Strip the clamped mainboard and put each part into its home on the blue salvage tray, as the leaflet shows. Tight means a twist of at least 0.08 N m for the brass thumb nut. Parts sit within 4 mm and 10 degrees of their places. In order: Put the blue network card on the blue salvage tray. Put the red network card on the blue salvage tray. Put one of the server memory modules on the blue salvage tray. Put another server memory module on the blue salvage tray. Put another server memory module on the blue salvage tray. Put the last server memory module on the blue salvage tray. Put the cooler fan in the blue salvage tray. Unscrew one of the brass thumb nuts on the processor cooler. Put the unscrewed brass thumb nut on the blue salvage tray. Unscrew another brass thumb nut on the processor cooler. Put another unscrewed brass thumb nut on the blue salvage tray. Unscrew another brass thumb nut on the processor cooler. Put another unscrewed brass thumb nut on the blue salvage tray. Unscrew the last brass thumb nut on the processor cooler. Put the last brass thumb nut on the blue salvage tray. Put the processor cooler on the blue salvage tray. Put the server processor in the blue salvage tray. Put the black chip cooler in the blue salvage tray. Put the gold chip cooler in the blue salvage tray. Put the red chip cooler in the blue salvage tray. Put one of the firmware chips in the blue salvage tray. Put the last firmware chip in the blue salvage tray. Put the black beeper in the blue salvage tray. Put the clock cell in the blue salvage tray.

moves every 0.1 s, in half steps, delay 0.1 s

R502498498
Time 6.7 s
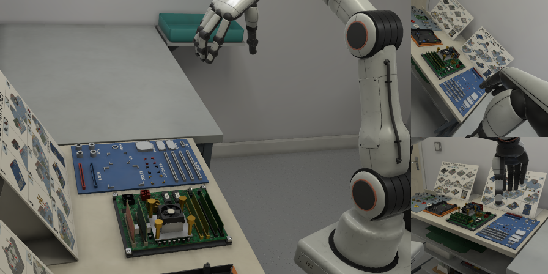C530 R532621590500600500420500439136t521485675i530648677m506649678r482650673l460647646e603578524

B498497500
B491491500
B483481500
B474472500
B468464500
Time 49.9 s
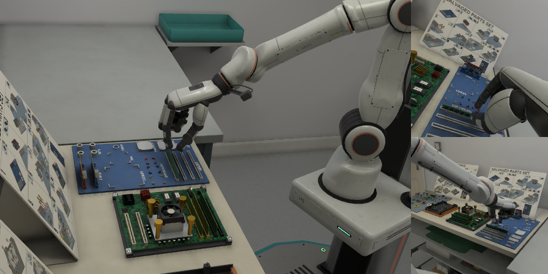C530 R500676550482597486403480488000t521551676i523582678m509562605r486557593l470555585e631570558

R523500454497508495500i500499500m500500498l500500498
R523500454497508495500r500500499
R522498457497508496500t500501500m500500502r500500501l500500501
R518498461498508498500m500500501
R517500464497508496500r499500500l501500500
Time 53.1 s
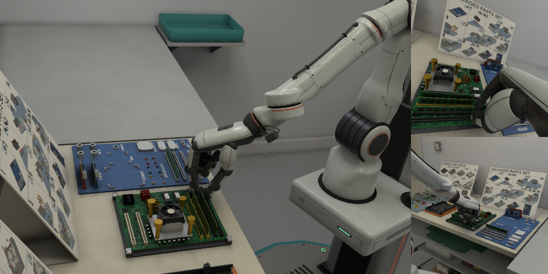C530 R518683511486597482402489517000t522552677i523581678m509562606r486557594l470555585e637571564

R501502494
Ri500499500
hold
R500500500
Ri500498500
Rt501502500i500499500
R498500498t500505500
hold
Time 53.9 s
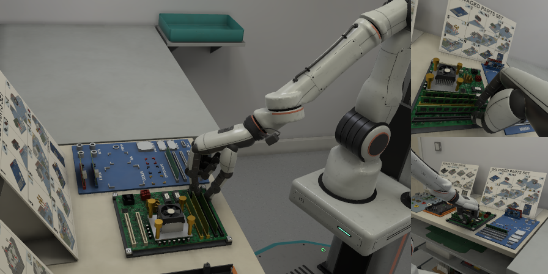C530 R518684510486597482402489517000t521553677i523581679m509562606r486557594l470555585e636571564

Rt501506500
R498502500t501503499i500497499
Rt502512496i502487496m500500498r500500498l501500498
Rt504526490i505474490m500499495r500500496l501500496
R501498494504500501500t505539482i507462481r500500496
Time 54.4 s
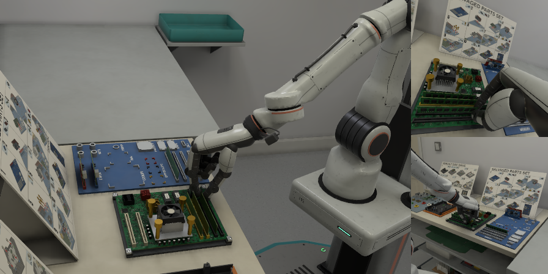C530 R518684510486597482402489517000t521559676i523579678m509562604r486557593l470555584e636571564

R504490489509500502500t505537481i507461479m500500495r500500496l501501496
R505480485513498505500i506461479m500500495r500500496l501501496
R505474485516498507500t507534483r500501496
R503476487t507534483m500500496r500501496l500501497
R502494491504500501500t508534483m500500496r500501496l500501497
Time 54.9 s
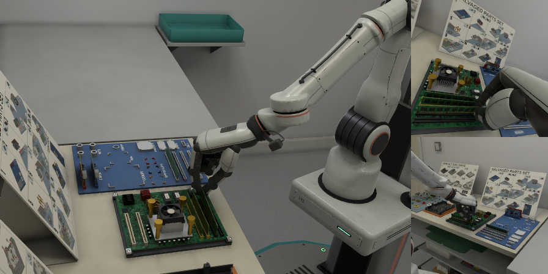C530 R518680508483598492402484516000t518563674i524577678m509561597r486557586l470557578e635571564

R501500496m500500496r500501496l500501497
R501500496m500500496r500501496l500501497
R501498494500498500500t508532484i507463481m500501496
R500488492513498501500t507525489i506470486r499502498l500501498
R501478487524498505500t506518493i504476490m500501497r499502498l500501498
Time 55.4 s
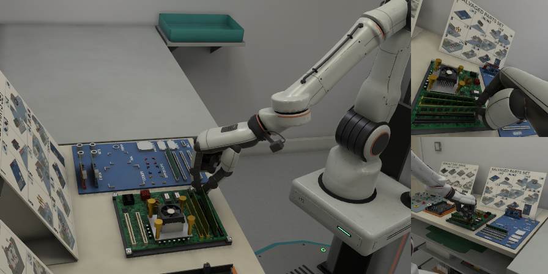C530 R518680508483598494402484515000t519563674i523577678m509563591r486558581l469558573e635570564

R503482483526496505500t505511496i503484494m500501497l500501498
R504494481520490500500t504508498i502488496m500501498r500502499l500501499
R503502475515478495500t504505498i502490496m500501500
R504504472513468493500t505503499i501491497
R506506472512458491500t508502500i501492498l501500501
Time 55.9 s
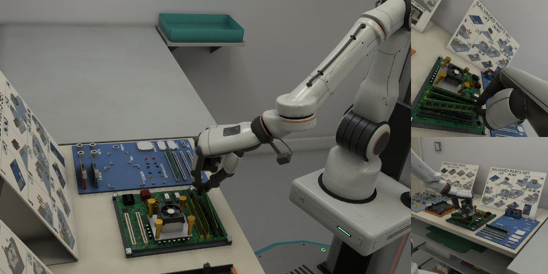C530 R519677505482598511402482500000t515562674i523578678m509564588r486561579l468560571e631570562

R505506476512454491500i501494498
R503502487507470494500t504503499i501495498m500500501
Rt502504499i501496499r499500501l501499501
Rt501504499m500499502
R500500500i500496499m500499502r500499502l501499502
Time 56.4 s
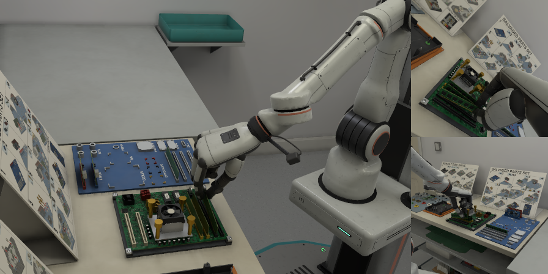C530 R520678501484598515404488474000t521558676i523578678m509564589r486561580l469559572e632570562

Rt501506498i500494498m500499503r500499502l501499502
Rt502512496i502488496
R500498500498500500500t503517494i503483494m500500501
R501488504493500497500t503517494m500501498r500501498l500501499
R500478510487500495500
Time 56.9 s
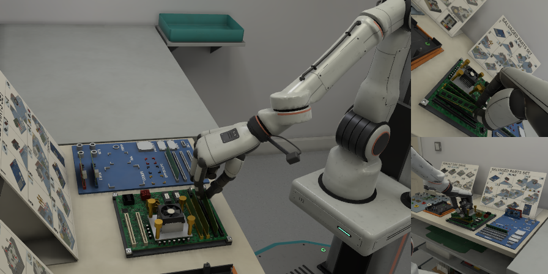C530 R520678501484598514404488474000t520560675i523577678m509563592r486560582l469558574e632570563

R495478517481500496500t502517494i503483493m500500498l500501498
R495486524480500494500m500500498r500501498
R495490526480502494500
R493488526480502494500
R489490535483500497500
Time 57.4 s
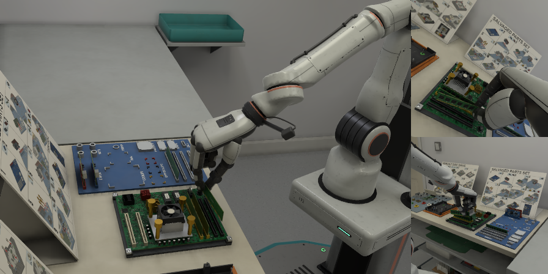C530 R519674505489599497403489477000t520560675i524577678m509564589r486561580l469559572e638571565

R482494551490500500500
R480498561494502501500
R479500566496502501500
R479502568496500503500
R479502568496500503500
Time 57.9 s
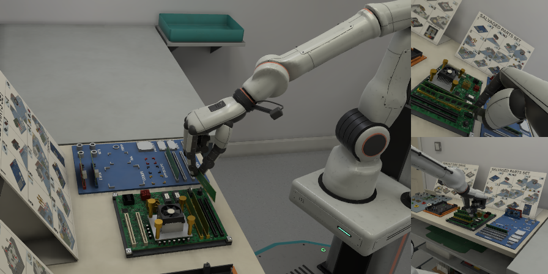C530 R514673519490599488403487478000t520560675i524577678m509564589r486561579l469559572e643571563

R479500566496500503500
R478500568
R475500577496500503500
R473500585495500503500
R468506592495502503500
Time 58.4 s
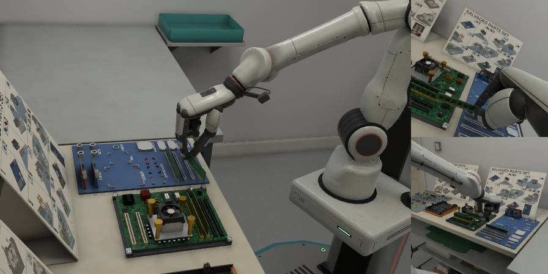C530 R508673538487598483404484478000t520560675i524577678m509564589r486561579l469559572e641571559

R467514597496502503500
R471532588496500501500
R481552557498498502500
R491554526
R499530506
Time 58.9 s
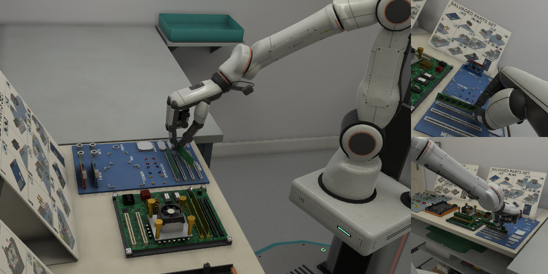C530 R501681558486597478404481478000t520560675i524577678m509564589r486561579l469559572e625570559

hold
hold
hold
hold
hold
R502498498
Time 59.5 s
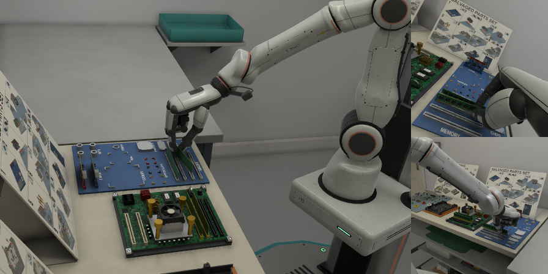C530 R501683558485597479404481479000t520560675i524577678m509564589r486561579l469559572e623570560

Rt502517493
hold
hold
R502498500496514501500
R504498499492526500500
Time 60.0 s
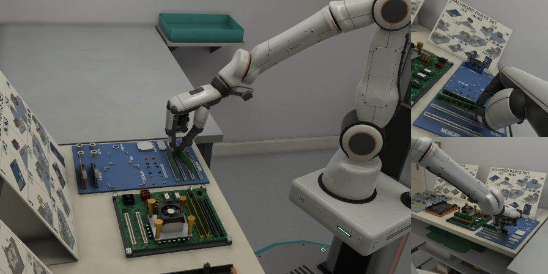C530 R501683558485597479404480480000t519560675i524577678m509564589r486561579l469559572e623570560

R504498499494520499500
hold
hold
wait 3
R500498502
hold
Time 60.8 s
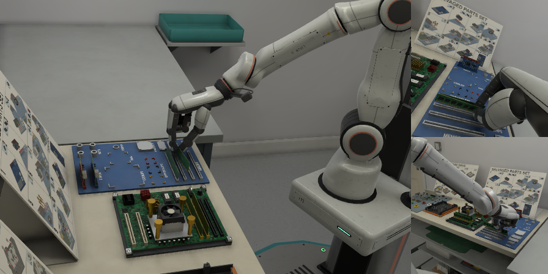C530 R502683558482596478402480492000t519560675i524577678m509564589r486561579l469559572e626570559

hold
R500500500
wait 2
R500504502498502500500
R500508502496504501500
R500508500
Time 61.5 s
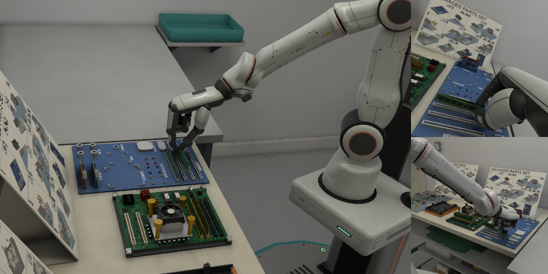C530 R501683558482596477402480493000t519560675i524577678m509564589r486561579l469559572e626570559

R498506498
R498506500504500501500t501517493i502484494
R500506502509502504500
R502504498511502506500
R503502495513500503500
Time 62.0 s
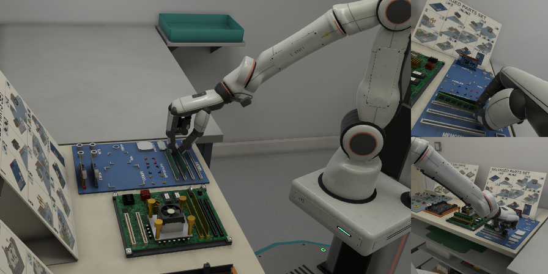C530 R501685559480596480403478494000t519560675i523577678m509564589r486561579l469559572e625570559

R501502496513500503500
R503502495513502503500
hold
R500498498502500502500
hold
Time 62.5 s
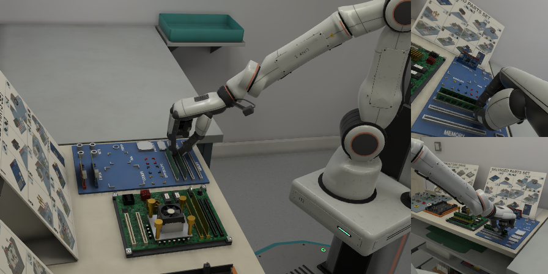C530 R501686558477597490403477492000t519560675i523577678m509564589r486561579l469559572e629570558

hold
Rt501513496i502488496
Rt501504499i501496499
Rt500499500i500501500
Rt500499500i500501500
